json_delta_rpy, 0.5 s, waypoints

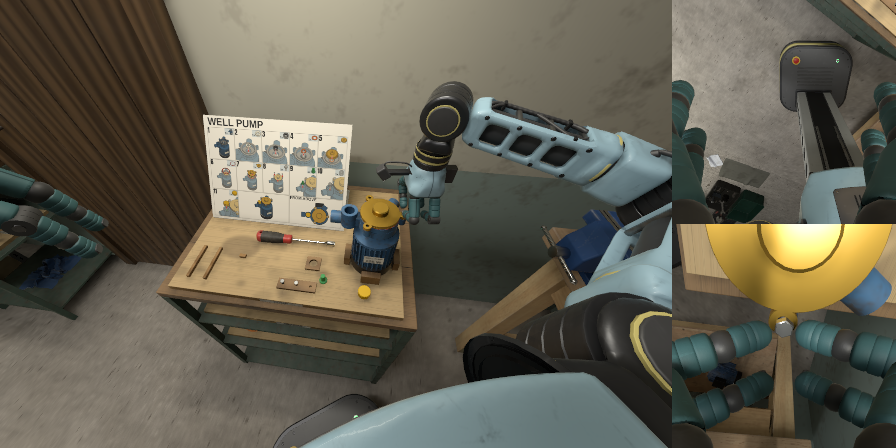R 386 -330 1010, 0 0 -100, 92 -39 0, 12, tips 19 -14 109, 19 14 109, -19 15 109, -19 -15 109. L 362 196 1205, 0 0 -100, 0 -100 0, 112, tips 19 66 131, 19 -66 131, -19 -66 131, -19 66 131. Base. Head -24 49. Camera 124 -33 1392, 60 -27 -75, -41 -91 0

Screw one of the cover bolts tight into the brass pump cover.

{"right": {"position": {"x": 21.4, "y": 4.6, "z": -0.5}, "rotation": {"roll": -0.2, "pitch": -0.1, "yaw": 69.8}, "thumb": {"thumb_x": 0.0, "thumb_y": -0.1, "thumb_z": -0.1}, "index": {"index_x": 0.0, "index_y": -0.5, "index_z": 0.1}, "middle": {"middle_x": 0.0, "middle_y": -0.2, "middle_z": 0.3}, "ring": {"ring_x": 0.0, "ring_y": 0.2, "ring_z": 0.2}}, "left": {"position": {"x": 0.0, "y": 0.1, "z": 0.0}}, "base": {"forward": 0.1, "left": 0.0, "turn_left": 0.0}}
